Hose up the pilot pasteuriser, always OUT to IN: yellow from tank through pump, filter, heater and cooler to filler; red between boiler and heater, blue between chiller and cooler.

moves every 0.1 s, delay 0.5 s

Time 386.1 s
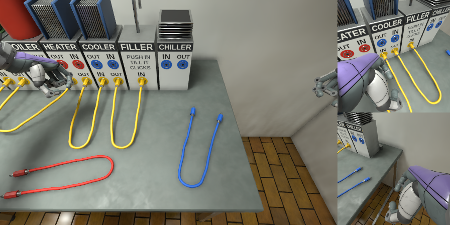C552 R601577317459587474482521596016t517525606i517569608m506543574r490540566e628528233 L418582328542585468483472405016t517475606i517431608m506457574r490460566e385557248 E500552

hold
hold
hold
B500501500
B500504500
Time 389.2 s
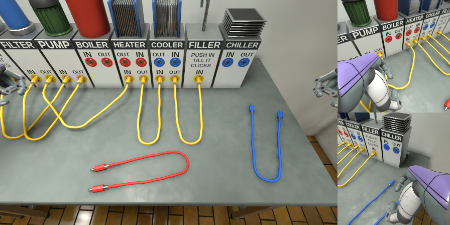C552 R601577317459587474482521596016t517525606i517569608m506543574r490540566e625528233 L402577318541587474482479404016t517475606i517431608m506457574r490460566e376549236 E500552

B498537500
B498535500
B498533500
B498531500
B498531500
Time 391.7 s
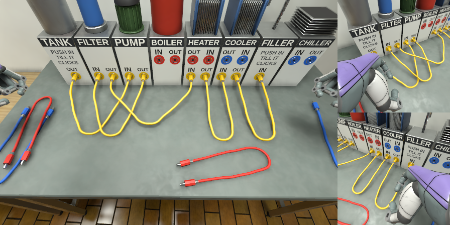C552 R601577317459587474482521596016t517525606i517569608m506543574r490540566e628528233 L402577317542587474482479404016t517475606i517431608m506457574r490460566e379549236 E500552

R443524486494497503500
R442524486494497503500
R443523487495498503500
R444523486498498504500
R443524485502497504500
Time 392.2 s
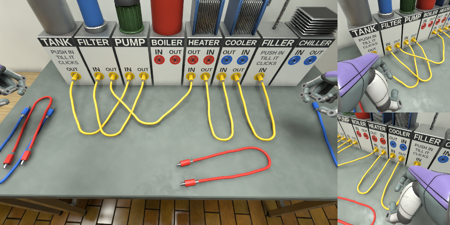C552 R589583314458586471481523595016t517525606i517569608m506543574r490540566e628529233 L402577317542587474482479404016t517475606i517431608m506457574r490460566e379549236 E500552

R445524485505497504500
R447525485509498504500e495512517
R450526486513498504500e493514518
R455525487514497504500
R461526488514497503500
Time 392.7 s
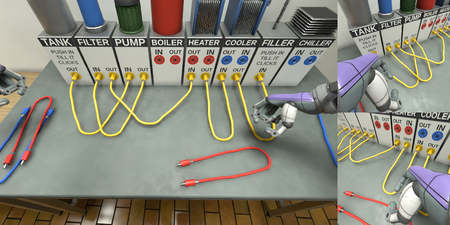C552 R558596306455581462474529592016t517525606i517569608m506543574r490540566e626533241 L402577317541587474482479404016t517475606i517431608m506457574r490460566e379549236 E500552

R471525491511499502500
R479522494507500501500
R491513498
R498505500
hold
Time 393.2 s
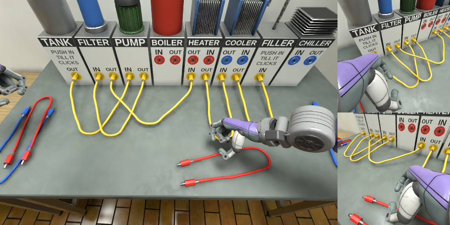C552 R530610298451584475467509594016t517525606i517569608m506543574r490540566e622544251 L402577318542587474482479404016t517475606i517431608m506457574r490460566e379549236 E500552

hold
R500500500
hold
R495504499
R483513496500498500500
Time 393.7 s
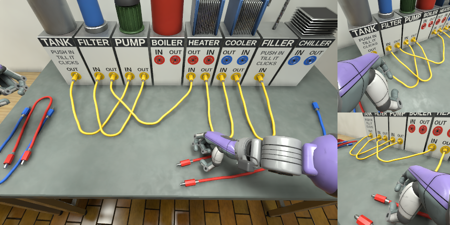C552 R523617296450585482467500594016t517525606i517569608m506543574r490540566e619551252 L402577318542587474482479404016t517475606i517431608m506457574r490460566e379549236 E500552

R476519494
R482518495500499500500
R493513498
R499508499
R500505500r500500501
R500504500
hold
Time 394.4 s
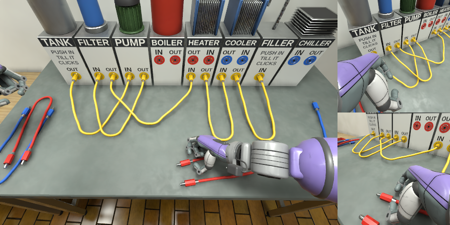C552 R516623294451585481465501594016t517525606i517569608m506543574r490540566e615559255 L402577318542587474482479404016t517475606i517431608m506457574r490460566e379549236 E500552

hold
Rt501504500i501496500
Rt501505500i501495500
Ri501495500
Ri500495500
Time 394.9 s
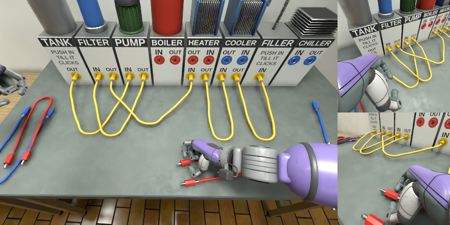C552 R515626294451585482465500594016t517525606i517569608m506543573r490540565e614561255 L402577318542587474482479404016t517475606i517431608m506457574r490460566e379549236 E500552

Rt500501500i500495500
Rt500502500i500495500
Rt500503500i501495500
Rt501507497i502492496m500501500r500501500
Rt502518490i504483489m500500498r500501498
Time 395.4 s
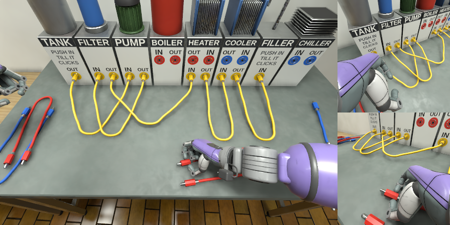C552 R515626294451585482465500594008t518530606i518563608m506543573r490540565e614561255 L402577318542587474482479404016t517475606i517431608m506457574r490460566e379549236 E500552

Rt503527483i505476481m500500497r500500497
R500502499t503527483i505476482m500500497r500500497
Rm500500497r500500497
Rm500500497
Ri505475482m500500497r500500497
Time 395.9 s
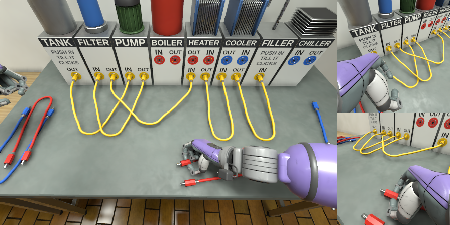C552 R515626294451585482465500594004t518532606i519558607m506544572r490541564e614561255 L402577318542587474482479404016t517475606i517431608m506457574r490460566e379549236 E500552

Rm500500497
R500499500
R501493502m500500497r500501497
R502485506500501500500
R504479511500504500500t503521487i505478485m500500497r500501497
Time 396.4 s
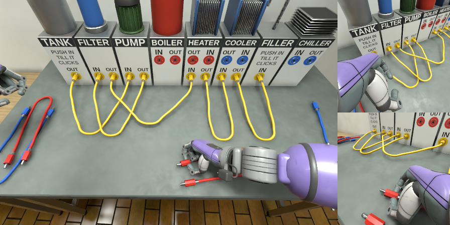C552 R515626294451585482465500594002t518534606i519558607m506544567r490541560e614561255 L402577318542587474482479404016t517475606i517431608m506457574r490460566e379549236 E500552

R507477516500509499500t502517490i503481488m500501497r500501498
R510476522501517498500t502513493i503485492e502494502
R510476525501523498500i503486492r500501499
R511478527500525497500t502515492i503483490m500500501r500501500
R511480527500526497500t502518490i504481488
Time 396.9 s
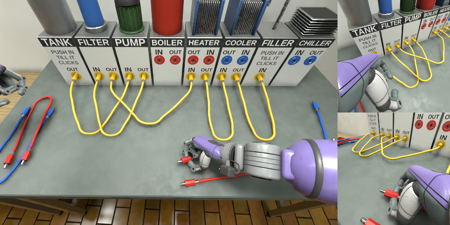C552 R516620297450585483468500595002t517534606i518559608m506544563r490542556e615558256 L402577318542587474482479404016t517475606i517431608m506457574r490460566e379549236 E500552

R510483527500526497500t503521487i505479485r500500501
R510485528500525497500t503523486i505477483
R510486528499525496500t504525484i506475481e481508524
R509487529499525496500t503523486i505477483e478507527
R509487530499526497500t504525484i506475481e475507528
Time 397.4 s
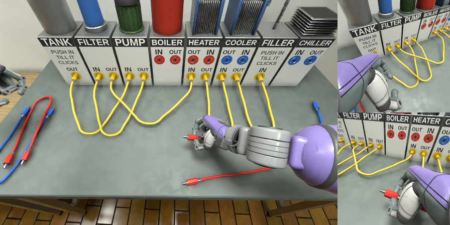C552 R522608311451587503507500600003t517534606i519559609m506545562r490544555e614558258 L402577317542587474482479404016t517475606i517431608m506457574r490460566e379549236 E500552

R509489529498525497500t504526483i506474480e473506526
R509489530498525497500t505526483e471504526
R509490531498525497500e470502526
R509491532498525497500t504523485i505476482
R509491533498526497500t505526483i506474479
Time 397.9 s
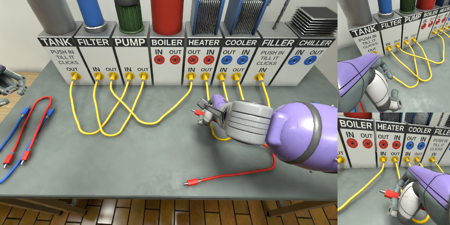C552 R527600327463590523553500585002t517534606i518558608m506545562r490544556e604562270 L402577317541587474482479404016t517475606i517431608m506457574r490460566e379549236 E500552

R509492533497525498500
R509493535497525499500
R509494538497526499500t504523486i505476482e463489523
R509497538498524498500t505525483i506474479e463486522
R508499539498520499500
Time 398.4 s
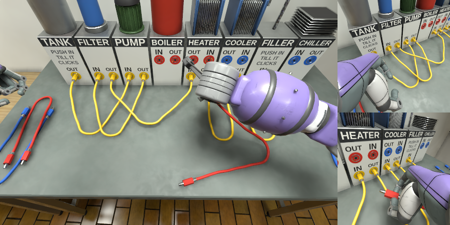C552 R533595345480592533586500551002t517534606i519559608m506545562r490544556e587563284 L402577318541587474482479404016t517475606i517431608m506457574r490460566e379549236 E500552

R507502535499514499500
R505504527
R503505519
R501503510
hold
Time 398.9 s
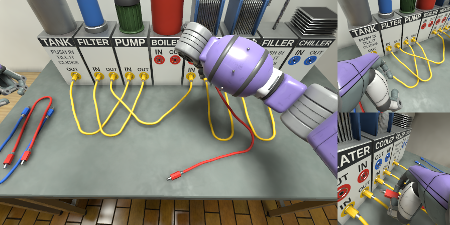C552 R538593365497595532600500509002t517534605i519559608m506545562r490544556e568558295 L402577317541587474482479404016t517475606i517431608m506457574r490460566e379549236 E500552

R500500500500500500500t504523486i506476482
Rt503519490i504479486m500501499r500500499
Rt503515493i504483489m500501498r499501498
Rt502512495i503485492m500501499r500500499
Rt502512494
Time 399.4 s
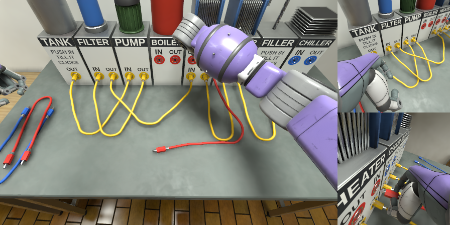C552 R540594373499595533600500504002t517535605i518559608m506545562r490544556e561555297 L402577317542587474482479404016t517475606i517431608m506457574r490460566e379549236 E500552

R500500502500501500500i503486491m500499501r500500501
R501500505500503500500
R500500507500504500500
R500500506
R500500505
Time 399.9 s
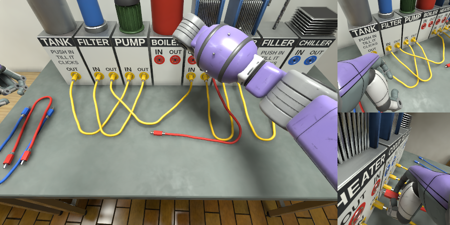C552 R540594373499595533600500504004t517533606i518559609m506546561r490544554e561555298 L402577317542587474482479404016t517475606i517431608m506457574r490460566e379549236 E500552

R500500505
R500499505
hold
Rt503516492i503483489m500500501
Rt504518490i504481487
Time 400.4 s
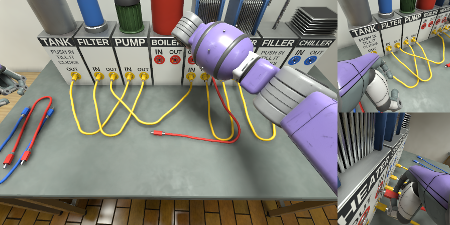C552 R540595376501595533600500500003t517533606i519559609m506545562r490544555e557553299 L402577317542587474482479404016t517475606i517431608m506457574r490460566e379549236 E500552

Rt504521489i504479485
Rt504523487i505477483
Rt505525485i506475481
Rt505526483i506474479
Rr500499500
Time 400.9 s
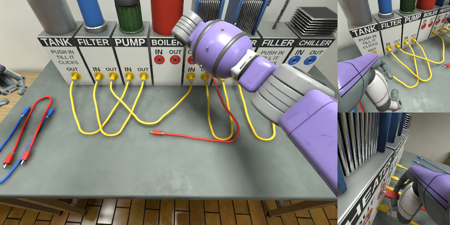C552 R540594377500595533600500500003t517534606i518558608m506545562r490544555e556553299 L402577317542587474482479404016t517475606i517431608m506457574r490460566e379549236 E500552

R498501503502499500500
R497500506504497500500
R496499508504497500500
R495499510503498500500
R493498511502498500500
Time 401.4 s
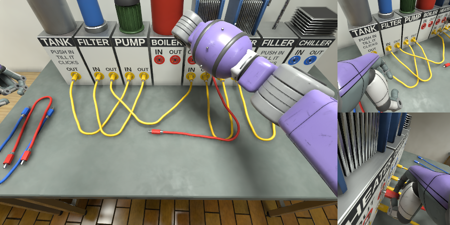C552 R540594377501594533600500500002t517534605i518559608m506545563r490544555e556553299 L402577317542587474482479404016t517475606i517431608m506457574r490460566e379549236 E500552

R492497513t505524485
R491498514
R491498514
R492498514
R492498513
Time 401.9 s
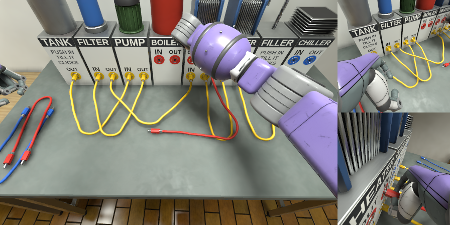C552 R539594380500593538600499502002t517536605i518560608m506545563r490543555e555553299 L402577318542587474482479404016t517475606i517431608m506457574r490460566e379549236 E500552

hold
hold
R494498510
R498499505
R503500500
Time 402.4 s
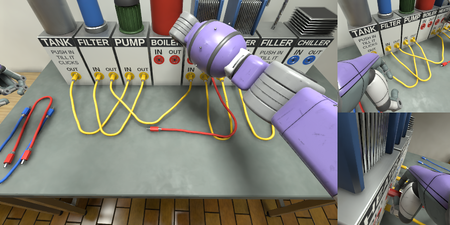C552 R538594382500593538600499501000t514539603i517564609m506545563r490543555e551552301 L402576318541587474482480404016t517475606i517431608m506457574r490460566e378549237 E500552

R504500497
R504500496
hold
hold
Rt504522485
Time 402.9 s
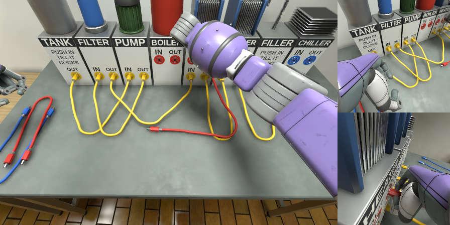C552 R539594381499592539600500503000t515539603i518563609m506545563r490543555e554553299 L402577318542587474482479404016t517475606i517431608m506457574r490460566e379549236 E500552

hold
Rt503518489i505477486
R501500499t501506497i501491496
R499500500t501500500i500501500
Rt501500500i500502500
R499501500t501499500i501502499
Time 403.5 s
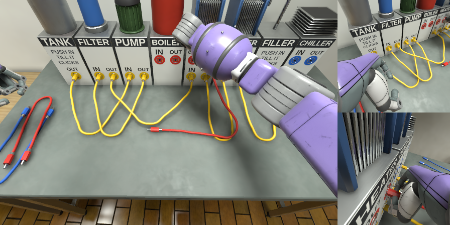C552 R539594380499592538600500504001t517537604i518562609m506545563r490543555e556554298 L402577317542587474482479404016t517475606i517431608m506457574r490460566e379549235 E500552

Rt500498500i500501499
R500499500t500494502i500504499m500499502r500499502
R500494498t500490502i499506499m500499506r500499505e504495501
R500487495t500493502i499504499m500498507r500497506
R500481487i499501499m500499507r500498506
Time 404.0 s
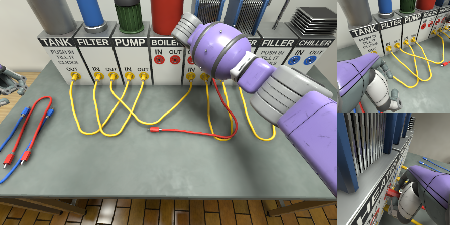C552 R539594381499593538600499504004t517536604i518564610m506545563r490543555e555553299 L402577317542587474482479404016t517475606i517431608m506457574r490460566e379549236 E500552

R500476478t500499500m500500505r500499505
R500472471i500499500m500501504r500500504e525495498
R499470467500500501500e534469501
R501479465e536455502
R504495465e529465498
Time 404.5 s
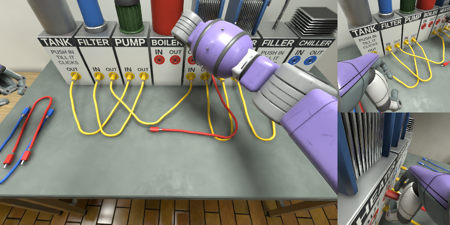C552 R539591379499592538600499504015t517526606i517570608m506543569r490540561e559552299 L402577318542587474482479404016t517475606i517431608m506457574r490460566e379549236 E500552

R504506472e519482497
R502503488
hold
R500500500
hold
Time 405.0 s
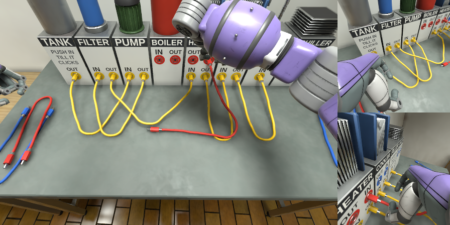C552 R539578363499592539600500504016t517526606i517569608m506544574r490540566e575539298 L402577317542587474482479404016t517475606i517431608m506457574r490460566e379549236 E500552

B500501500
B500504500
B499509500
B499514500
R498500500500500499500 B499518500
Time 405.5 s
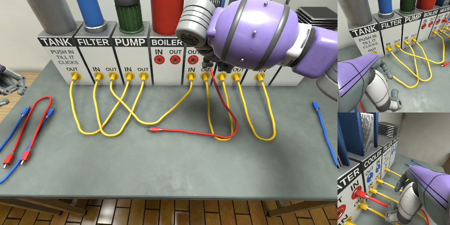C552 R540579357498592538600500504016t517526606i517569608m506544574r490540566e577537298 L402577317542587474482479404016t517475606i517431608m506457574r490460566e379549236 E500552

R499500500 B498522500
B498526499
B498530499
B498533499
B497534500
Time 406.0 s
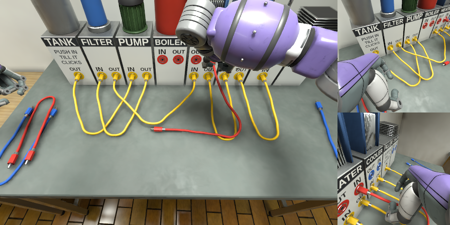C552 R540580357499592538600500504016t517526606i517569608m506544574r490540566e577537298 L402577317541587474482479404016t517475606i517431608m506457574r490460566e379549236 E500552

B497536500
B497537500
B497537499
B497538499
B497537499
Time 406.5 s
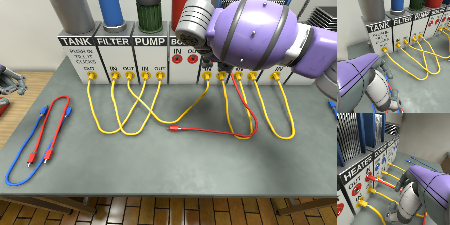C552 R540580357499592538600500504016t517526606i517569608m506544574r490540566e577537298 L402577317542587474482479404016t517475606i517431608m506457574r490460566e379549235 E500552

B498536500
B498534500
B498531500
B498527499
B498524499
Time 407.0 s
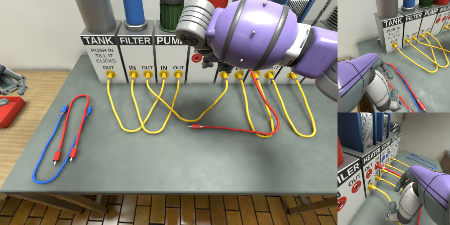C552 R540580357499592538600500504016t517526606i517569608m506544574r490540566e577537298 L402577317542587474482479404016t517475606i517431608m506457574r490460566e379549236 E500552

B498520500
B499516500
R501500500 B499512500
B499507500
hold
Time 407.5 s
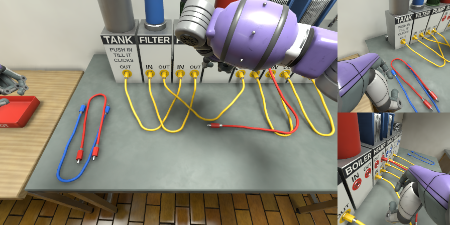C552 R540580357499592538600499504016t517526606i517569608m506544574r490540566e577537298 L402577317542587474482479404016t517475606i517431608m506457574r490460566e379549236 E500552

hold
hold
hold
hold
hold
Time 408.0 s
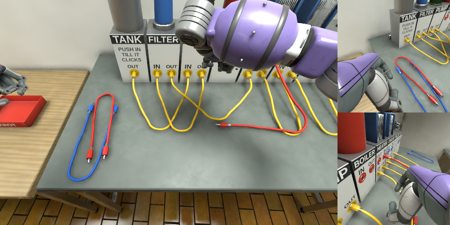C552 R540579357499592538600499504016t517526606i517569608m506544574r490540566e577537298 L402577317542587474482479404016t517475606i517431608m506457574r490460566e379549236 E500552

hold
R505496494498495500500
R511491488496488501500e524487491
R516491485491481502500e535480485
R518494484487476503500e538483481
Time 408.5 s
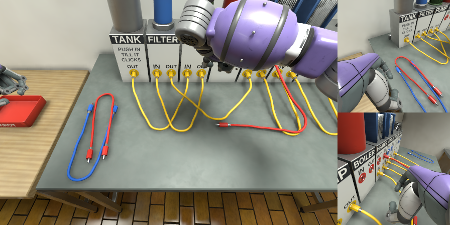C552 R540579357499592538600500504016t517526606i517569608m506544574r490540566e577537298 L402577317542587474482479404016t517475606i517431608m506457574r490460566e379549236 E500552

R518499484485474505500e538492477
R517501485485473508500e537496474
R517505486487474510500e535499472
R517509486490473511500e534507469
R516512486494473512500
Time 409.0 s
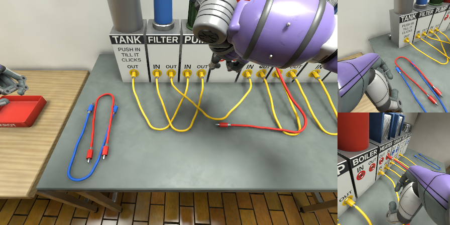C552 R545577351489596525596504529016t517526606i517569608m506544574r490540566e590531292 L402577317542587474482479404016t517475606i517431608m506457574r490460566e379549236 E500552

R517515486498473514500
R516518485503473514500
R515521485508473514500
R512524486511475512500
R510528487514476511500
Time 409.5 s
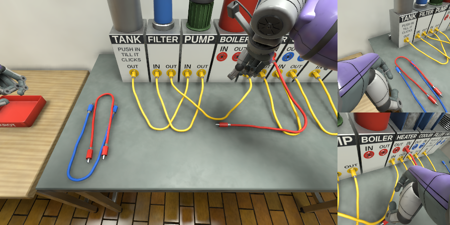C552 R554580342467594494568528568016t517525606i517569608m506544574r490540566e608533277 L402577317542587474482479404016t517475606i517431608m506457574r490460566e379549235 E500552

R508534488517476509500
R507539489519477507500
R504543491517482505500
R501545493514489503500
R497539496508495501500
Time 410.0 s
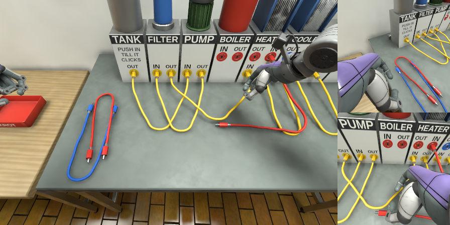C552 R560592334451586487520526594016t517526606i517569608m506544574r490540566e621537255 L402577317542587474482479404016t517475606i517431608m506457574r490460566e379549236 E500552

R496529498504498500500
R498515499
hold
R500501500
hold
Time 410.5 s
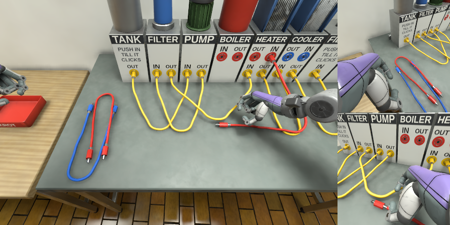C552 R561613330447585495492501600016t517526606i517569608m506544574r490540566e623543249 L402577317542587474482479404016t517475606i517431608m506457574r490460566e379549236 E500552

R498502500e499498503
R486510498500501500500
R474518496500502500500
R478518497499502500500
R490513499
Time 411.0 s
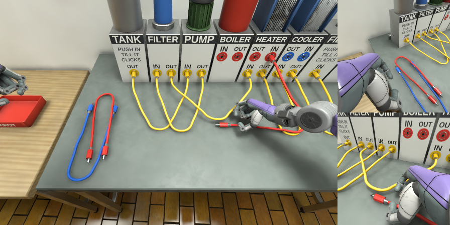C552 R561617330447585496492500600016t517526606i517569608m506544574r490540566e622545249 L402577317542587474482479404016t517475606i517431608m506457574r490460566e379549236 E500552

R497509500
R499507500
R499505500500500500500
hold
Rr501500501
